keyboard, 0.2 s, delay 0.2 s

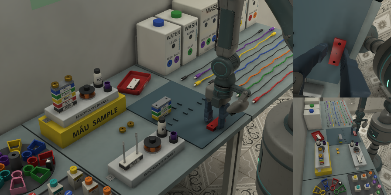R 244 926 1220, 0 100 0, 74 1 -68, 40. Base. Camera 943, -1 55 84, 100 2 0

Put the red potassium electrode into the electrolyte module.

> x17
